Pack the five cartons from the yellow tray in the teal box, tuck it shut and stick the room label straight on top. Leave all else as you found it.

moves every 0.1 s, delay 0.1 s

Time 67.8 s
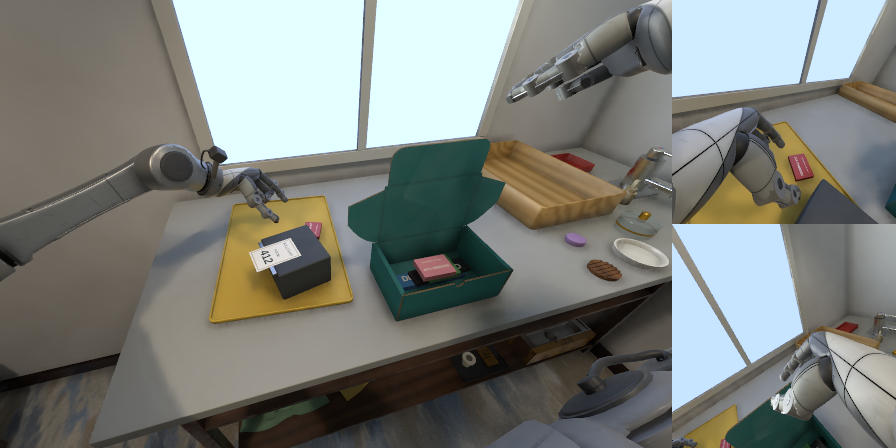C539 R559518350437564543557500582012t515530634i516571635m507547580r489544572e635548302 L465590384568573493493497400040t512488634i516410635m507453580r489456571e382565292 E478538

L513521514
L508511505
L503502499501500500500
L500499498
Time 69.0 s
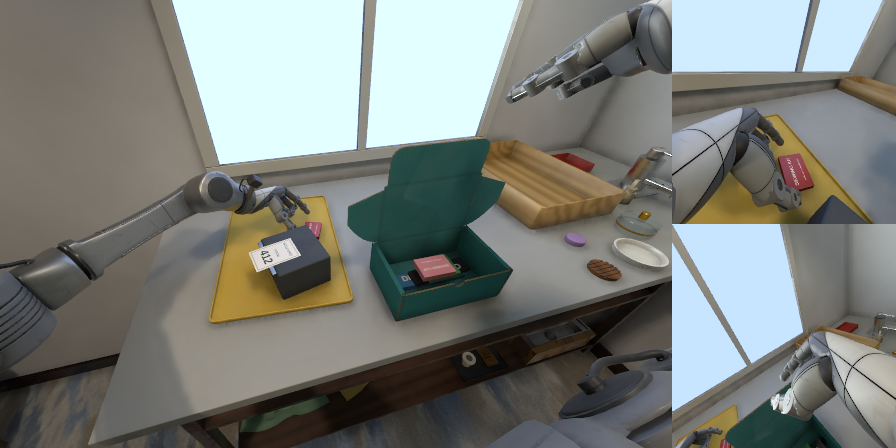C539 R558518350437564543557500582012t515530634i516571635m507547580r489544572e635548302 L477605389569572493492498400048t511493634i516405635m507453580r489456571e391573296 E478538

L508511498
L504508498
hold
hold
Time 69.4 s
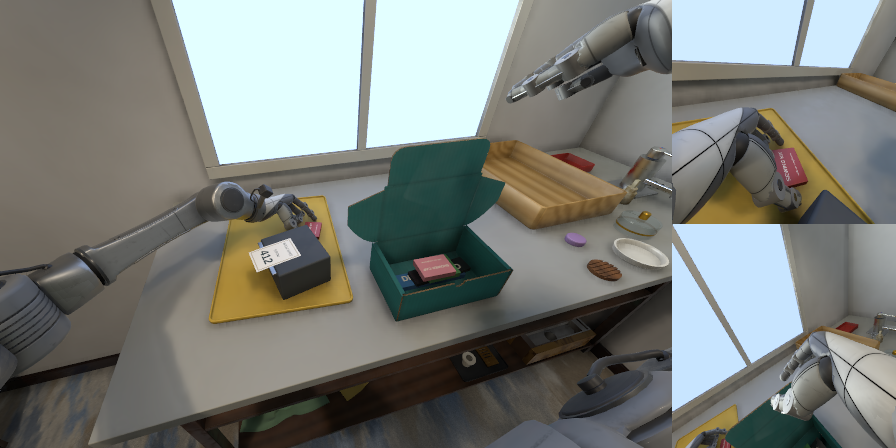C538 R558518350437564543557500582012t515530634i516571635m507547580r489544572e635548303 L480609389569572493492498400048t511493634i516404635m507453580r489456571e392575296 E478538

hold
L501502499499501500500t500499500i500503500
L501501499498501500500t501496500i500506500
Lt501492500i500509500
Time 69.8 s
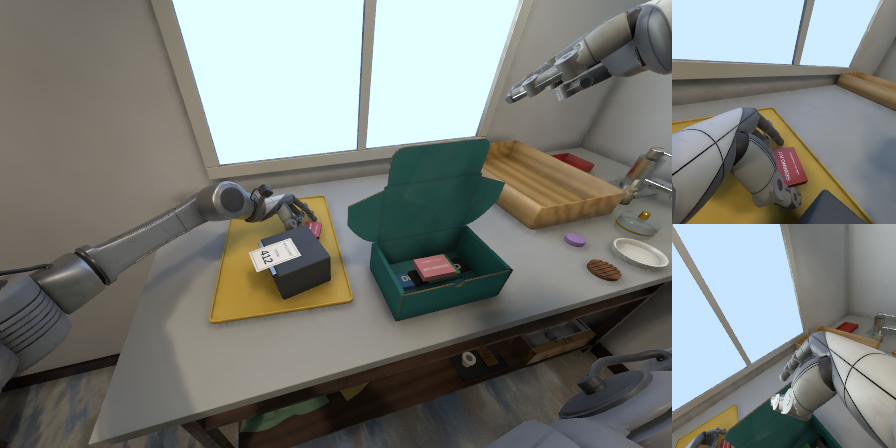C538 R558518350437564543557500582012t515530634i516571635m507547580r489544572e635548303 L480609389569572491491496400048t511493634i516405635m507453580r489456571e393575297 E478538

Lt502490500i500512500
Lt500499500i500503500
L499500498t500495500i500506500m500500499r500500498
Lt500491499i500510499m500500496r500500497
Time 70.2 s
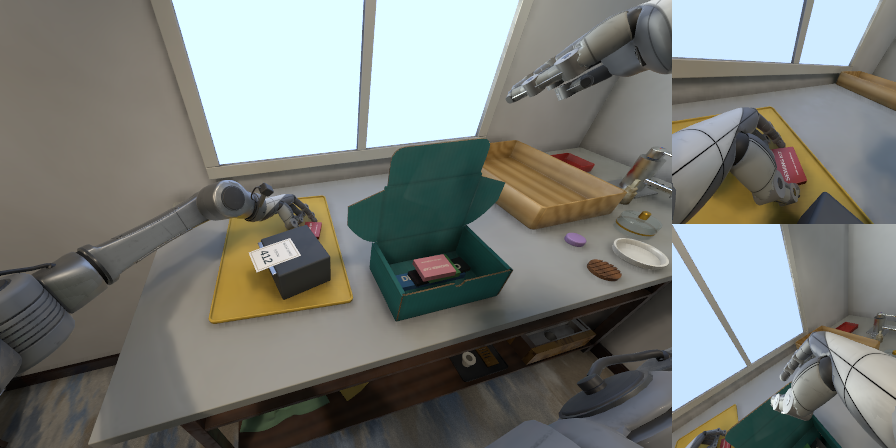C539 R558518350437564543557500582012t515530634i516571635m507547580r489544572e635548302 L480609389569572491491496400038t513486634i517412635m507453580r489456571e393575297 E478538

Lt500490499i500511499r500500497
Lt500489499i500511499m500500497r500500497
L500498498t500489499i500512499m500500497r500500497
L500487498t500489499m500500497r500500497
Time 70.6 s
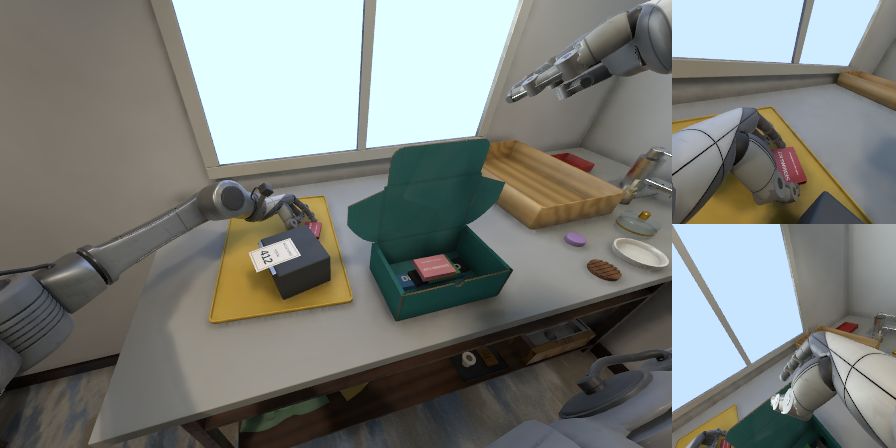C539 R558518350437564543557500582012t515530634i516571635m507547580r489544572e635548302 L480609389569572491491496400035t513485634i516414635m507453575r489456567e393575297 E478538

L499474499t500489499i501511499m500500497r500500497
L499462499500499501500t500488499m500500497r500499497
L499455498500498500500t500488499m500500497r500499497
L500451493500498500500t500488499m500500497r500499497
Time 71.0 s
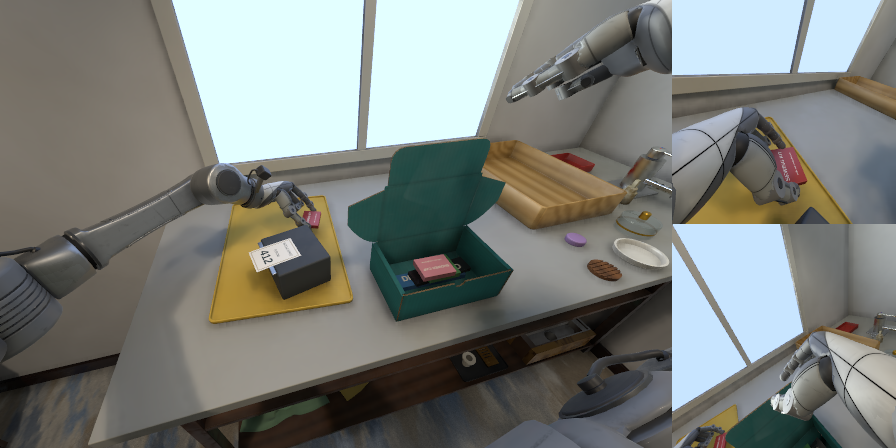C539 R558518350437564543557500582012t515530634i516571635m507547580r489544572e635548302 L480595389569572492493496400035t513485634i516414635m507453571r489455563e391565298 E478538

L501453485500497500500t500488499m500499497r500499498
L502466470501496500500t500489499e480466491
L503483455501497500500t500489499m500499498r500498499
L504493447500497500500t500489499
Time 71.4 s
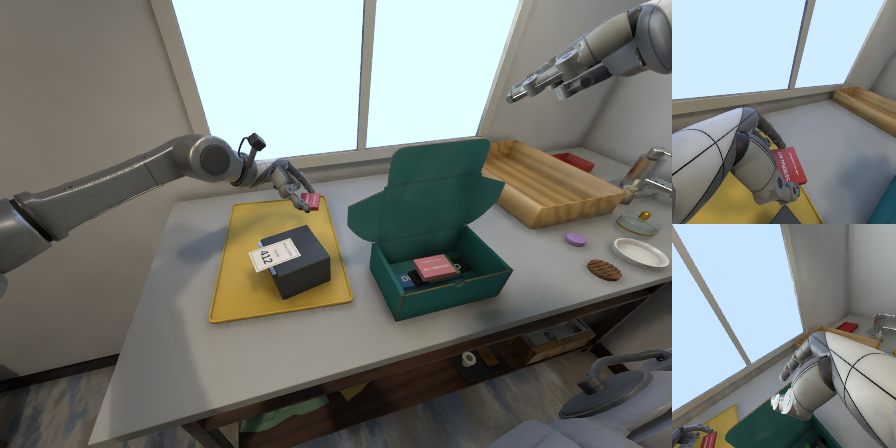C539 R558518350437564543557500582012t515530634i516571635m507547580r489544572e635548302 L481581377569572496498497400036t513485634i517414635m507452568r489454561e382551294 E478538

L505497445500497500500t500489499
L506499444500497500500t500489499
L507500444500498500500t500488499
L510500446500497500500t500489499
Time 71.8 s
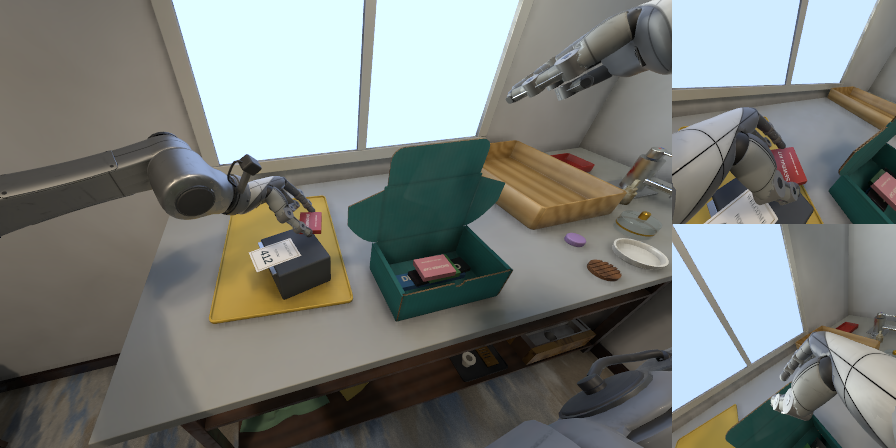C538 R558518350437564543557500582012t515530634i516571635m507547580r489544572e635548303 L484580354569572501503498400036t513485634i517414635m507451567r489453560e373542286 E478538

L516500448500496500500t500489499
L528500455500496501500t500489499
L538500464500496501500t500489499
L547500477500495501500t500489499
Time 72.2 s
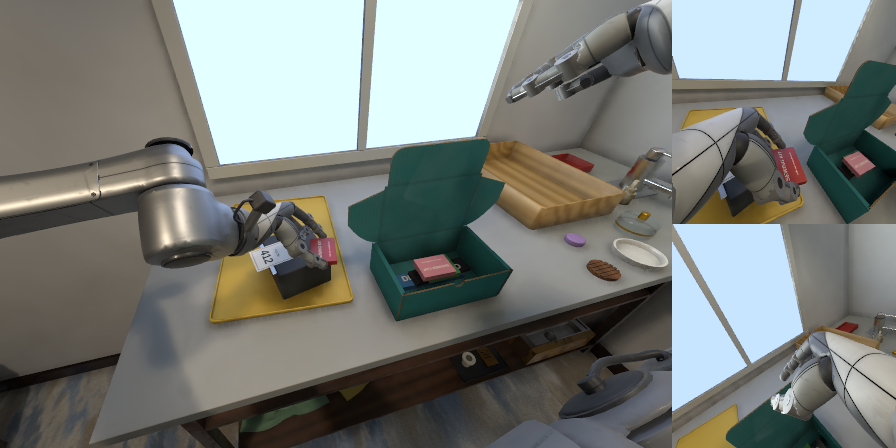C538 R559518350437564543557500582012t515530634i516571635m507547580r489544572e635548303 L492580338569572505509499400036t513485634i517414635m507451567r489453560e374540287 E478538

L551499490500495500500t500489499
L552499502500495500500t500489499
L551499509501496500500t500489499
L551499512501496500500t500489499
